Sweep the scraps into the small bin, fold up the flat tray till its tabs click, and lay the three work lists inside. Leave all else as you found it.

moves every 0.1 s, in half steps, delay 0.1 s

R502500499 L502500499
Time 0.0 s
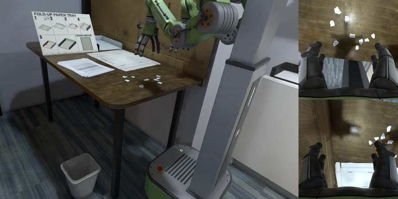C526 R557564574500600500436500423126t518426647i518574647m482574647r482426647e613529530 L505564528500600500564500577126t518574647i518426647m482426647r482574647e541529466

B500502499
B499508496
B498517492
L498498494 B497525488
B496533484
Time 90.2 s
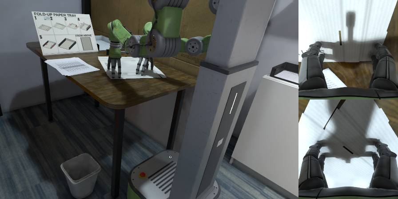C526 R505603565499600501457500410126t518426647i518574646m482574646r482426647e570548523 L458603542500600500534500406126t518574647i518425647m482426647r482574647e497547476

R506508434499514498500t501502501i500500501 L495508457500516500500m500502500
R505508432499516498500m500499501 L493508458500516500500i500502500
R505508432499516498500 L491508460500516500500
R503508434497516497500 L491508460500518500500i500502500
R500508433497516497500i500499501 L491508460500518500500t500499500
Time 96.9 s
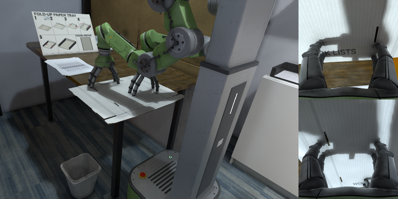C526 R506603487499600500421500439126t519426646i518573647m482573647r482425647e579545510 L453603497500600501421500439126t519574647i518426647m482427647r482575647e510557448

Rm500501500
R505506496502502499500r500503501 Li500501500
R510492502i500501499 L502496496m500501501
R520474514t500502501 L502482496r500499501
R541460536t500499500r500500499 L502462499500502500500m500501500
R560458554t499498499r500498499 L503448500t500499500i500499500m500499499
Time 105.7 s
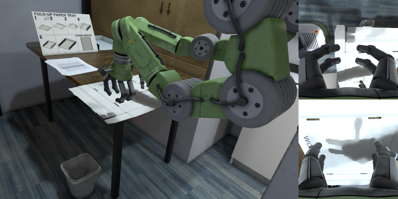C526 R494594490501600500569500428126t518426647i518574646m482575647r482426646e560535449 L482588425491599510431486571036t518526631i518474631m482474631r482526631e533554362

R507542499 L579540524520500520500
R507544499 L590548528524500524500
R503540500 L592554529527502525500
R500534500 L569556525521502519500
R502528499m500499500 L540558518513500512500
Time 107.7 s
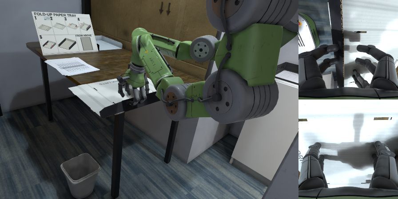C526 R494604490500600500568500427126t519424646i518574647m482574647r482424646e559536451 L489600449486598515433480571038t518526631i518472630m482471631r482526631e532558372

Rt499503501r500503501 L492506509m500509498
Rt499503501i500496502 Li500506499
Rr500504501
Rt499504501 L495502507501500502500i500505500m500508499
Rm500495502 L492488507503502503500i500504501
Rt499504501r500505502 L493470504504502505500m500508500
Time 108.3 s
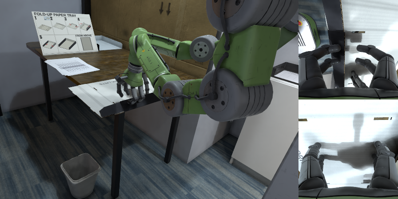C526 R494604490500600500568500427126t519424646i518574647m482574647r482424646e559536451 L489601450487598514433481572035t518526631i518475629m482474629r482526631e530557375

L506450489505502506500
Rt499504502 L520438474505498503500i500501501m500501501
Rt499504502 L518452466502484493500i500497501m500495501
Rr500504502 L509476468500468484500i500496501m500494501
L502494472497460481500i500496500m500495501
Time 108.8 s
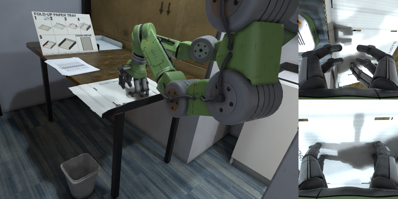C526 R494604490500600500568500427126t518425646i518575646m482575646r482425646e559536451 L491589447485597518431477568032t518526631i518478630m482479630r482526631e532554371

Ri500494502m500493503r500505502 L499500474497458481500i500497500
L500502476499458480500m500498500
Rr500505502 L499504474499458480500
Rt499504502 L497502476497460481500
Ri500493502 L497502476497460481500
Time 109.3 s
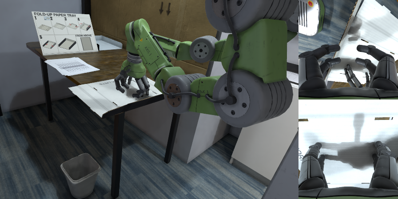C526 R494604490500600500568500427126t518426646i518575646m482575646r482426646e560536451 L491588439497599513408492537036t518526631i518474630m482474631r482526631e531550369

Rm500492503 L497502476499460480500
L499502474499460480500
Ri500493503 L497502476499458480500
L497502476499458480500e498494486
Rt499505501 L499502474499460480500e499502487
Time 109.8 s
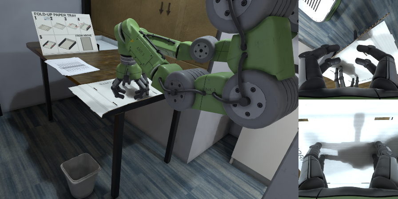C526 R494604490499600500568500427126t518426647i518575646m482575646r482426647e560536451 L491589432509599513400509500036t518526631i518474630m482474630r482526631e531545365

Rr500505502 L497502476498460483500e499504487
Rm500491503 L497504476497460481500e501502486
Ri500492503 L499502474499460480500e501504486
L499502474499460480500e502506485
L500506476500460482500e504504483
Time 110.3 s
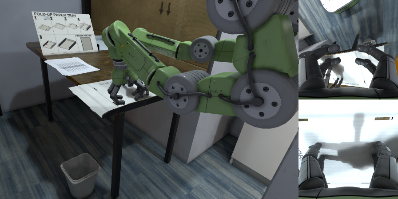C526 R494604490500600500568500427126t518426646i518575646m482575646r482426647e560536451 L491589425521596518411526463036t518526631i518474630m482474630r482526631e531546361

Rt499505502 L497514479498462483500e507502483
Rr500506502 L496526483500466484500e505506488
Re508516493 L491542492499480490500e499518496
Rm500490503 L484552503502492493500e490518504
L468534515508498491500
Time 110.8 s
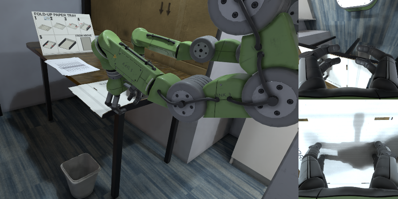C526 R494604490500600500568500427126t518426646i518574646m482574646r482426646e559536451 L490594421528593525431538438036t518526631i518474630m482474630r482526631e532548358

Rt499506503i500492504m500490504 L452508524512500487500
L448494535511500491500
L455492542506500495500
L467492550
Ri500491503 L476492558
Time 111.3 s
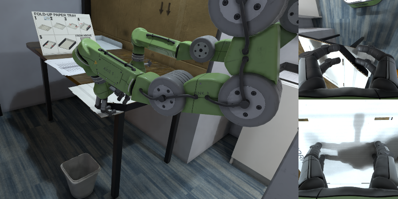C526 R494604490500600500568500427126t518426647i518574647m482574647r482426646e559536451 L479598428536588532435548441036t518526631i518474630m482474630r482526631e520548365

L490492562
L501494562
Rt500505501 L514496559
Ri500491502m500490503 L523498557
L535502552
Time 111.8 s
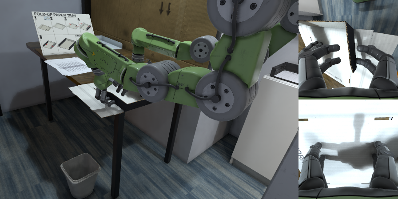C526 R494604490500600500568500427126t518426647i518574647m482574647r482426646e559536450 L477596443536588532435548441036t518526631i518474630m482474630r482526631e513545374

R508530493500498500500r500506503 L542504545
Rt499506502i500491503 L547506533
L547506520
L543504513
L532500507
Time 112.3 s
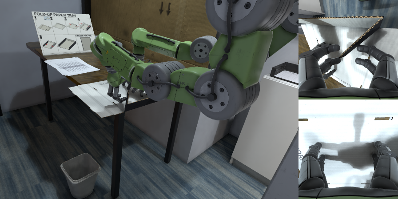C526 R494604490500600500568500427126t519426646i518574646m482574646r482426647e560536450 L488597454536588532435548441036t518526631i518474630m482474630r482526631e518546377

Ri500491504 L500482497
Rr500507502 L468464488
L450454480
L447460472
L447478448502500499500
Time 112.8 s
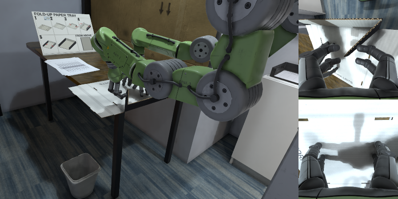C526 R494604490500600500568500427126t518426646i518574647m482574646r482426647e559536451 L486591452536588532435548441036t518526631i518474630m482474630r482526631e517544376

Rm500489504r500506502 L449502423503500497500
L451518407502500496500
Ri500490503 L454524405502500496500
L458526409
L463524418500502497500
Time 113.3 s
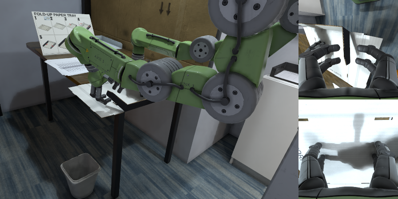C526 R494604490500600500568500427126t518426646i518574647m482574647r482426647e559536451 L473591432538586535436551442036t518526631i518474630m482474630r482526631e513543368

Rt499505503 L472518440500502497500
L480512459
L490508479500500500500
hold
hold
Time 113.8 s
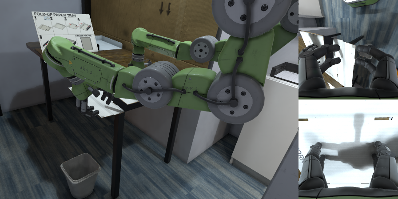C526 R494603490500600500568500427126t518426647i518574646m482574647r482426647e560536450 L466595417539585536437553443036t518526631i518474630m482474630r482526631e511544363

Rt500505501i500491504
hold
L501500502
L503508503
Rr500505502 L504524505
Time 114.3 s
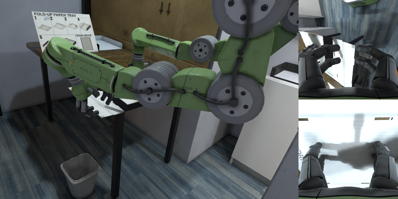C526 R494604490500600500568500427126t519426647i518574647m482574647r482427647e559536451 L466595417539585536437553443036t518526631i518474630m482474630r482526631e511544363

L504540505
Rt499504501 L504550505
Ri500491503 L509552508
L515542514
L523526520
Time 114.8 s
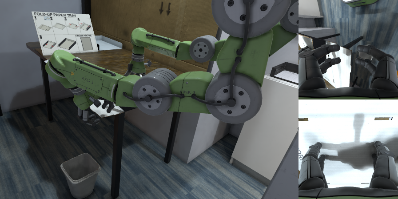C526 R494604490500600500568500427126t518426646i518574647m482574647r482426647e559536451 L467605418540585536437553443036t518526631i518474630m482474630r482526631e512549363

L529512528
Re508516493 L528492526e518510503
Ri500491503r500505502 L519470518
Ri500491502 L511454509
L508448509
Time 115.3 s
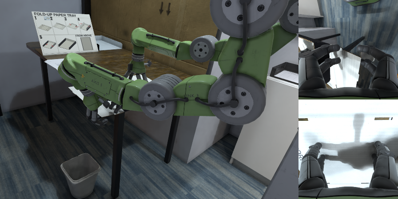C526 R494604490500600500568500427126t518426646i518574647m482574647r482426647e559536451 L473606424539585535437553443036t518526631i518474630m482474630r482527631e516551364

Rt499504502 L510448512r500498499
Rm500490503 L517450517r500496498
L521452521
L525456523r500494497
L529460528r500493497
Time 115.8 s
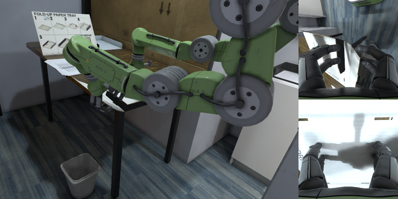C526 R494604490500600500568500427126t518426647i518574646m482574646r482426647e560536451 L477593427539585536437553443036t518526631i518474630m482474630r482530632e518546364

L533466532r500492497
Ri500492504m500490504 L536474535r500492497
L539480535r500492497
L537486534497500503500r500492497
Rt500504501 L537496534492500507500
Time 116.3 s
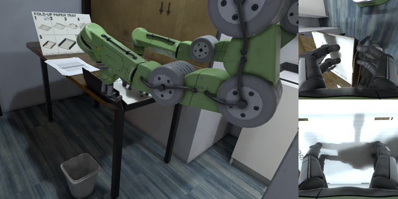C526 R494603490500600500568500427126t518426647i518574647m482574647r482426647e559536451 L487584436539585535437552443036t518526631i518474630m482474630r482527631e522542366

L535504534489500512500
L533512532488500513500
Rr500504502 L516502515491500511500
L488478489497502503500r500496500
Rt500503501i500492502 L458464473503502497500r500497500
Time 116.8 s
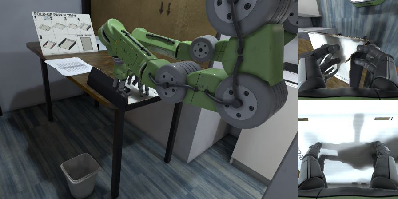C526 R494604490500600500568500427126t518426647i518574647m482574647r482426647e559536451 L493585442531591528433542439036t518526631i518474630m482474630r482524629e525542369

L434470473505500493500r500499500
R508520493 L414486487506500492500
R508498493m500491503 L399506503506500492500r500503501
R512466487499498498500i500494502 L390518511506500492500r500504501
R522430473497494497500i500497501m500495501r500505501 L389520512508500493500
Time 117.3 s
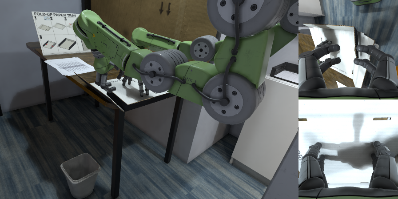C526 R494603490500600499568499427126t519427647i518570648m482570648r482426647e560536450 L475580438536588532435548441036t518526631i518474630m482474630r482522629e513537372

R540426449495490494500t500498500i500504499m500504498r500499499 L394516510509498495500r500502501
R562454422491486489500i500506498m500508497r500497498 L406514508507498496500
R572484409487484485500t500498499i500506498r500496498 L422512507506498498500
R569506411486484483500t500499499m500505498 L443510505506498500500
R548532440487486485500 L466508503504498502500
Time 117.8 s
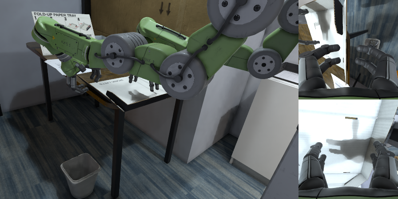C526 R506591475507600494575491434126t519427647i518572647m482572647r482428647e570535441 L448584441543582537439557445036t518526631i518474630m482474630r482526631e488530380

R515558481m500501500r500499500 L486504502
R495564507
R494552511
R502536506499496498500
R510536505496488495500
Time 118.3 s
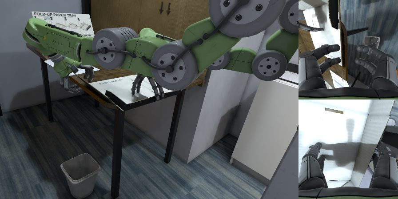C526 R509601469512599491578485439126t519428647i518576646m482574647r482427647e571539440 L443585442543582538439557445036t518526631i518474630m482474630r482526631e484529381

R512532511495480494500t500498500
R513532515492472491500i500497502
R514530517492466488500t500496499i500496502
R517530517491464489500t500495499i500494503
R517528514491468489500
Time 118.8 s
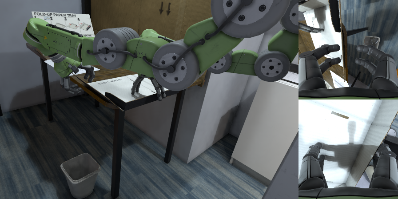C526 R511601472511599497588489454126t519426646i518577646m482574647r482424646e572542439 L444585441542582539439557445036t518526631i518474630m482474630r482526631e484529381

R515528511491474487500i500494503
R511528506491482487500r500503501
R507528502491490487500i500495502r500503502 L500502503
Rr500504502
Rr500505502
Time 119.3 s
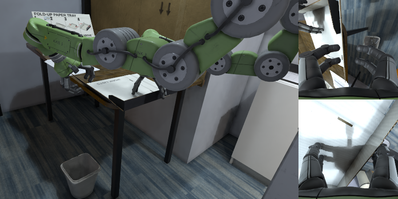C526 R512602475511599499595489471126t519424646i518575647m482574647r482423645e573544440 L444585441542582539439557445036t518526631i518474630m482474630r482526631e484529381

Ri500495501r500506502
Rt500501500r500506503
Rr500507503
Rt500502501i500497501 L497504503
Rr500508503
Rt499502501i500498501r500508503
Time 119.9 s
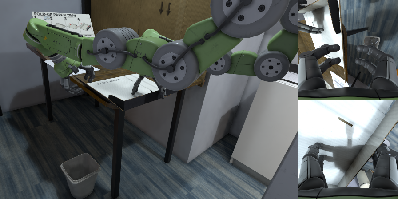C526 R512602476510599498595489471126t519424646i518573647m482574647r482423646e573544440 L443586442543582538439557445036t518526631i518474630m482474630r482526631e484529381

Rr500509503 L500500503
Rt499502501 L500500503
L498502501
Rt499503501r500509504 L496516498500498500500
Rr500510504 L493532495
L489552491500494500500
Ri500497502 L491562492500492500500
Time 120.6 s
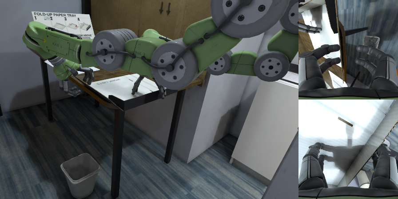C526 R512602476510599498595490471126t518425646i518574646m482574647r482424646e573544440 L442589441542582539440557445036t518526631i518474630m482474630r482526631e483530381

Ri500497502r500511504 L508546509
Rt499503502 L528518529
Rr500511504 L538494541
Ri500495502 L545488543
Rt499504501i500495502r500512504 L548490546
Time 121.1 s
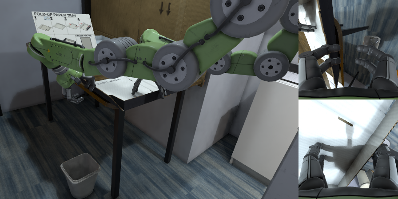C526 R512601475511599498595489470126t519425647i518575646m482574647r482424646e572544440 L445595444541581542442558443036t518526631i518474629m482474630r482526631e486535381

L548492546i500500502m500500502
Ri500495502r500513504 L547494544493500504500
L544496541490500506500i500503501m500502501
Rt499505502i500494502r500513504 L540502540485498513500m500503500
L537508537480500520500i500503500
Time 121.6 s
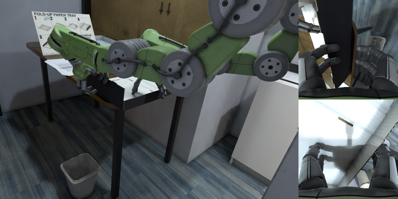C526 R512602476510599498595489471126t519425646i518575646m482574647r482425646e572544440 L456591455540583539441556442038t518526631i518472631m482472631r482526631e493536385

Rr500513504 L535518534476500524500m500502500
Ri500494502r500514505 L532528531473500526500
L524534524470500529500m500499501
L517540517468500530500i500497502m500497502
L509538508470500529500i500495503m500495502
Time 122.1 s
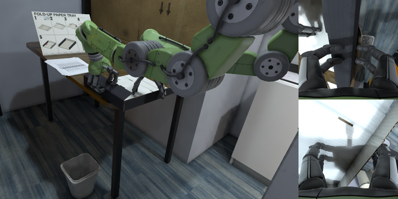C526 R512602476510599498595490471126t519425646i518574646m482574647r482425646e572544440 L463595462520596521432529433031t518526631i518479629m482478629r482526631e502537393

Rr500515505 L503536500474500525500i500493503m500494503
Rt499506502 L500532497479500518500i500493504m500494503
L499526496485500513500i500493504m500495503
Rr500516505 L499522496491500508500
hold
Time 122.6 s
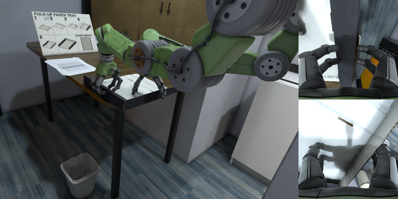C526 R512602476510599498595490471126t519425646i518574646m482574647r482425646e572544440 L463601462501600501429502430038t518526631i518472630m482473631r482526631e507538399

hold
Rr500516505 Li500500502
Ri500495503r500517505 L502512496t500496500i500499500m500499500r500497500
L500518494t500495500i500501500m500501500r500495500
Rt499506502 L499524496i500501499r500495500
L498526494m500501500r500495500
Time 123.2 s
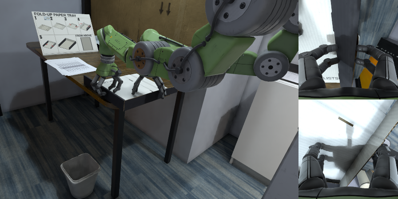C526 R512602476510599498595490471126t519426646i518576646m482574647r482425646e572544440 L463602462500600501429501430036t518523631i518470631m482471631r482524631e507538399

Ri500492503r500517505 L498524494r500495500
Ri500491503 L498524494t500499500r500501500
Rt498506503 L498524494t500499500i500500501m500500501r500501500
Ri500491503r500518506 L498524494t500498500
Rt498507503 L498522494
